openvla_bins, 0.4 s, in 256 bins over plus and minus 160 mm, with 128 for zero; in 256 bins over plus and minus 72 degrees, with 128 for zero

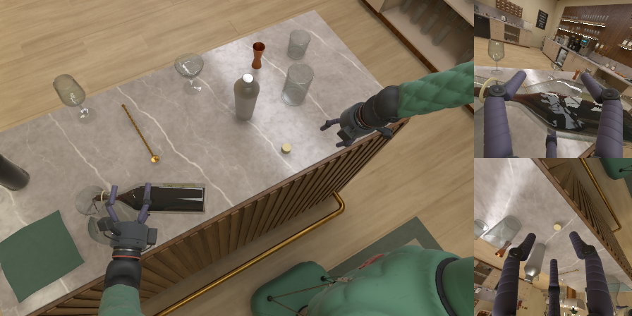R 288 -76 951, -22 18 96, 25 96 -12, 63. L -253 79 824, 2 -91 42, 71 -28 -65, 93. Camera 1047, 4 -42 -91

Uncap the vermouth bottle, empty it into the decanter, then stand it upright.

128 128 128 128 128 128 158 127 127 126 127 131 127 209
